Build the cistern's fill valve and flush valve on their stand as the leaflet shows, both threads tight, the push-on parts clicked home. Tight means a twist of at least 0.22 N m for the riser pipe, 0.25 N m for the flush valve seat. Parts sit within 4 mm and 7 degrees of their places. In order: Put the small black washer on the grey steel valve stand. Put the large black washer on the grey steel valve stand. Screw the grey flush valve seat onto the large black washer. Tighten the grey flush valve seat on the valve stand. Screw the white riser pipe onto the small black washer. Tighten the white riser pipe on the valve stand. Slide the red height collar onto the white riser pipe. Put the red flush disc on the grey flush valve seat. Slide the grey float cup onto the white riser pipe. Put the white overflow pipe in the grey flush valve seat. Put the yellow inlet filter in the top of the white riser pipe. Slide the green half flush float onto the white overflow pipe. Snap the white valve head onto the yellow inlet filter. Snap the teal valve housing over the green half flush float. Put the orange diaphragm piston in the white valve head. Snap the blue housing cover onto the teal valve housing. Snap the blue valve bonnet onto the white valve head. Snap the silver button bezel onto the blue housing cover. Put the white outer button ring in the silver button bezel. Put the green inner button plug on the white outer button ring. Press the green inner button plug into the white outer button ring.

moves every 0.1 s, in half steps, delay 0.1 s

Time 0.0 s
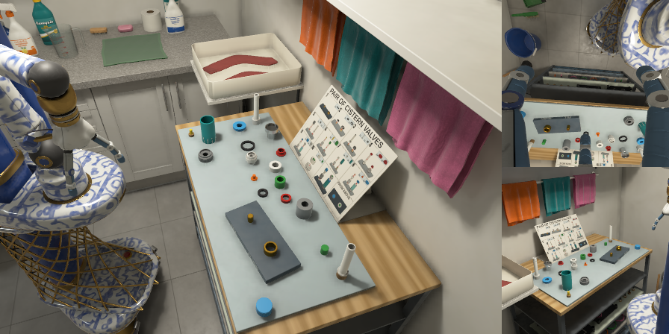C544 R397659413500600500512500599142t500418647i571541647m429541647e328606454

hold
R500494500
R500482500e500482500
R500466500e500464500
R500454500e500456500
R500448500e502458500
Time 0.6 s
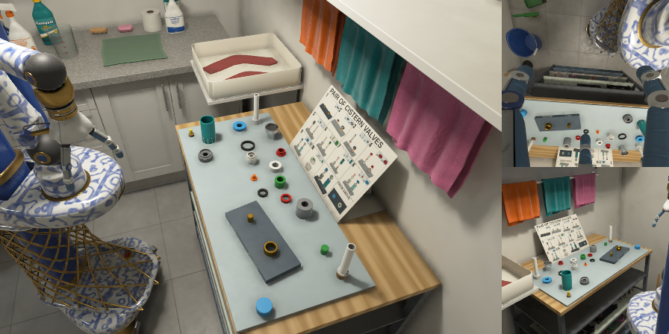C544 R397652413500600500512500599142t500418647i571541647m429541647e328599454

R500454500e502460500
R500460500e500460500
R500460500e500460500
R500462500e500460500
R500470500e498460500
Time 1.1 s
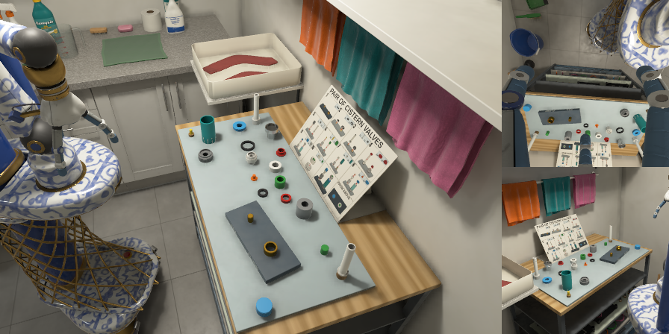C544 R397640413500600500512500599142t500418647i571541647m429541647e328588454

Re498474500
hold
hold
hold
hold
hold
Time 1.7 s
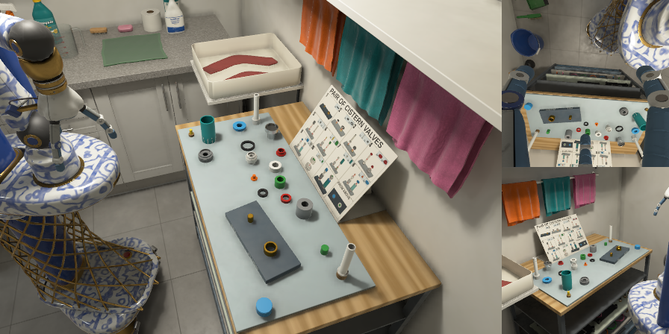C544 R397638413500600500512500599142t500418647i571541647m429541647e328585454

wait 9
B504499504
B511499513
B519498523
B527497531
B533496539
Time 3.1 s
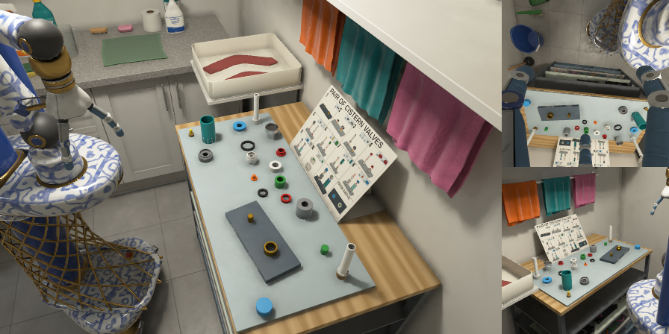C544 R405638415501600500507500600142t500418647i571541647m429541647e336585453

B538496545
B542496550
B545496552
B545496553
B544496552
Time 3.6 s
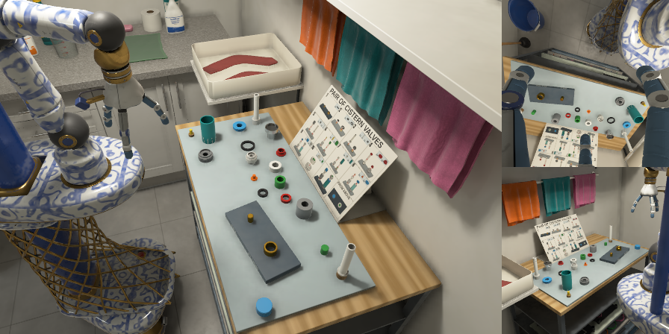C544 R435638426500600501489500599142t500418647i571541647m429541647e361585451

B542496549
B538496544
B532496538
B525497530
B518498522
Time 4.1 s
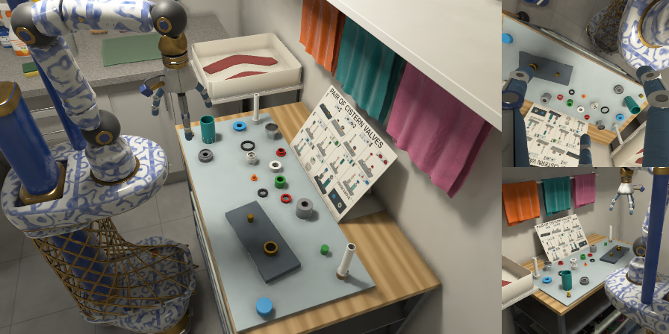C544 R460638442500600500472500596142t500418647i571541647m429541647e382585453

B510499512
hold
hold
hold
hold
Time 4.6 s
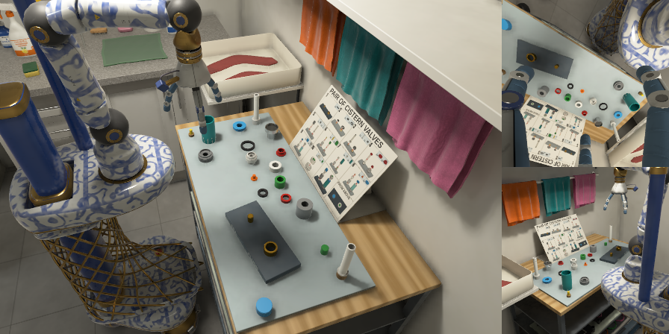C544 R464638445500600501470500595142t500418647i571541647m429541647e384585454

E499500
E484501
E456502
E422503
E394504
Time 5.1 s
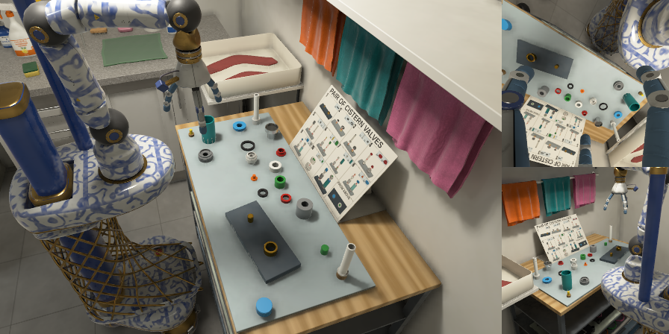C544 R464638445500600501470500595142t500418647i571541647m429541647e384585454

E380505
E383505
E403504
E437502
hold
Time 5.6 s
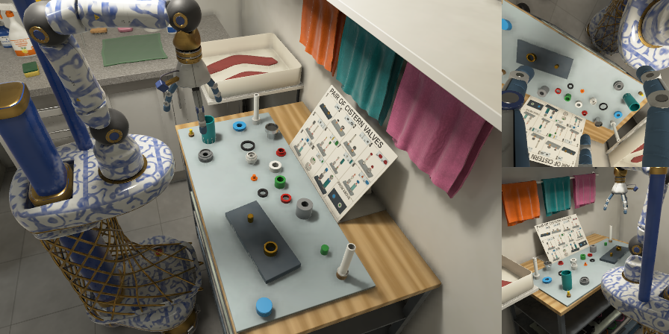C544 R464638445500600501469500595142t500418647i571541647m429541647e384585454

hold
hold
hold
hold
hold
R508512503500504500500t500502500i499499500m501499500
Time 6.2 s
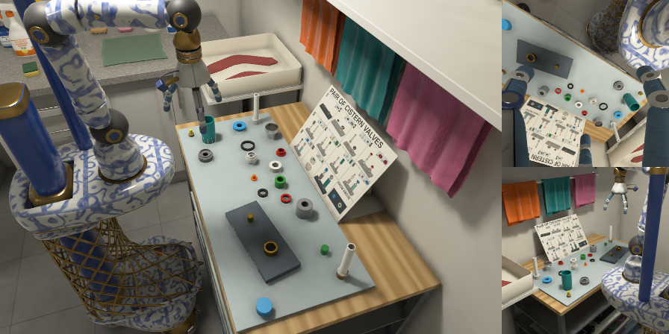C544 R464638445500600501470500595142t500418647i571541647m429541647e384585454

R515526507500508500500t500507500i494497500m506497500
R526540512500514500500t500512500i490494500m510494500
R534552515500520500500t500511500i490495500m510495500
R539560517500526500500t500508499i491495499m509495499
R541564517500530500500t500506500i491495500m509495500
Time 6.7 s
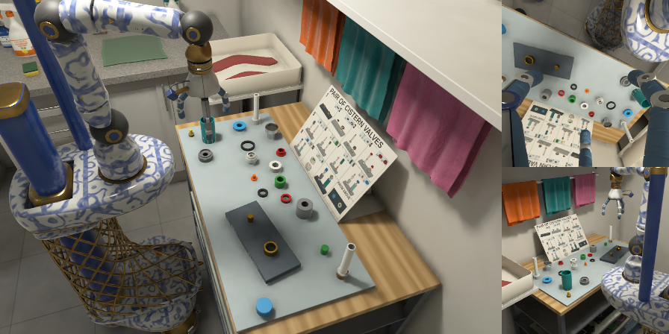C544 R472650448499600501485499599119t500432647i558534647m442534647e392584458

R541564517499532498500t500505500i491494500m509494500
R538566516499536498500t500506500i490494500m510494500
R536566516499538498500t500507500i490494500m510494500
R536566516499540498500t500508500i490494500m510494500
R536566516499542498500t500508500i490494498m510494498
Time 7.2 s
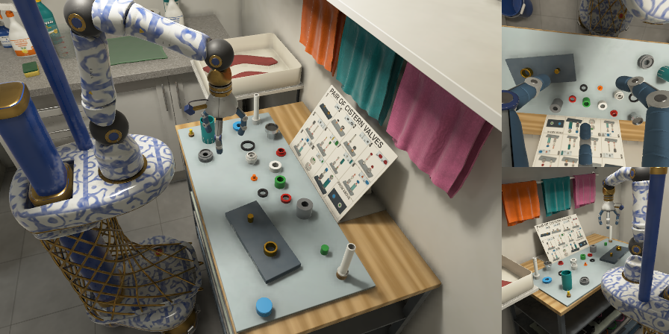C544 R482669453499600500520500598090t500442647i544525647m456525647e406585466

R536566516499542498500t500508500i490494494m510494494
R534566515499542498500t500508500i490494490m510494490
R534568515501542497500t500508500i490495488m510495488
R534568515501542497500t500511494i496498494m504498494
R533568513499542498500t500512491i497499496m503499496
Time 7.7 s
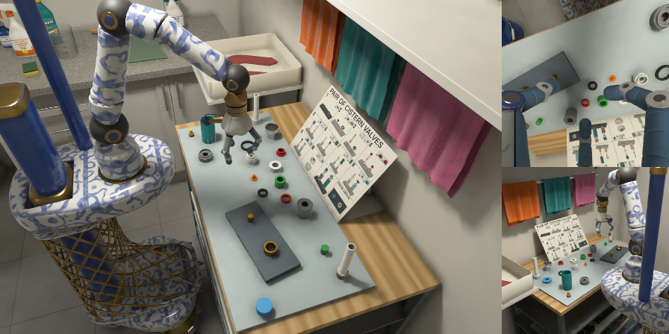C544 R492688457500600500557500582057t500456645i528517634m472517634e422589474

R531568514500542500500t500511488
R531568514500540500500t500510494i496497497m504497497
R531570514499538498500t500513498i486491491m514491491e556536534
R531570514499536498500t500498502i501500500m499500500
R531568514499534498500t500497497
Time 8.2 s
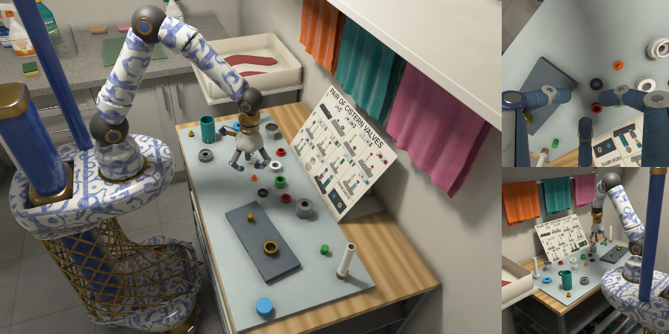C544 R501707461499600500584501555033t500472636i520511629m480511629e438599483

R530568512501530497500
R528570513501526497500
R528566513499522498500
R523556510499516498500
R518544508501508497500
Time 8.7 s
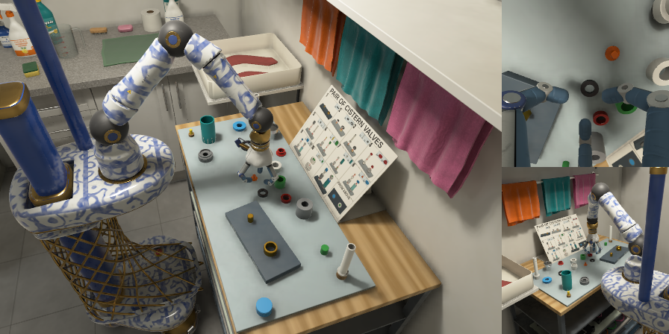C544 R509726465499600500594501533048t500468633i528516633m472516633e451611487

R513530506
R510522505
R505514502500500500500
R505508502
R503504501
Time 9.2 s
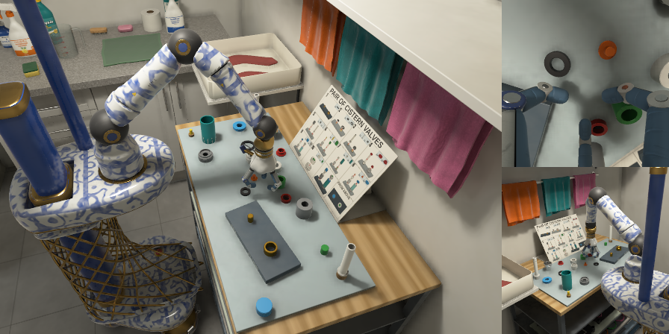C544 R511732466500600500595500532048t500468633i528516633m472516633e455615488

hold
hold
hold
R483500500500492500500
R463500499500484500500e483482500
R445500497500474500500
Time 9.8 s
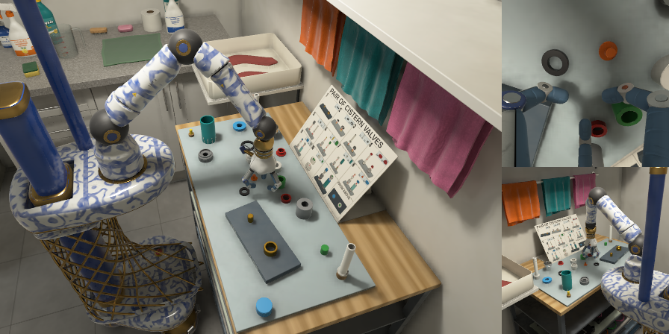C544 R509732466500600500593500536048t500468633i528516633m472516633e453613487

R441502497500468500500
R452502497500474500500
R465500498501484502500
R477500500499492503500
R485500499
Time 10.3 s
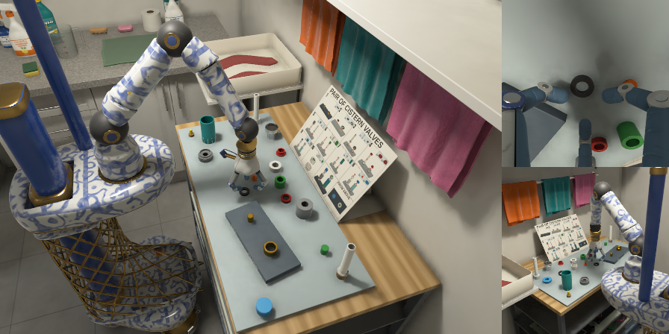C544 R496732465500600500583500555048t500468633i528516633m472516633e448607485

R494500500500500500500
hold
hold
R500516500
R502530499
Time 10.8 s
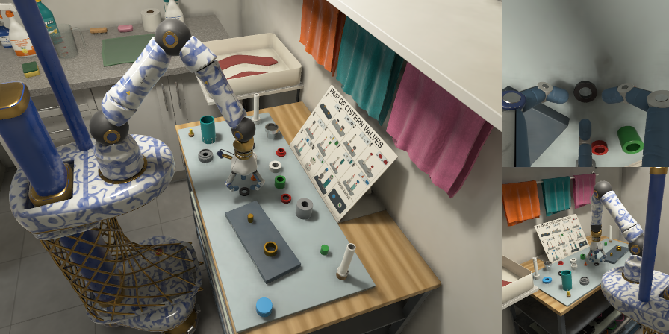C544 R495733465500600500583500555048t500468633i528516633m472516633e449607484

R502534499
R499530498
R500522500
R500514500
R500506500
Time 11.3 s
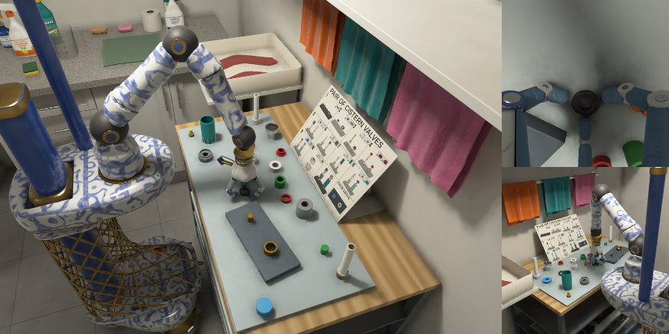C544 R495741465500600500583500555048t500468633i528516633m472516633e453612484

hold
Rt500502500i498499500m503499500
Rt500505500i496498500m504498500
Rt500504500m504498500
Ri496498500m504497500
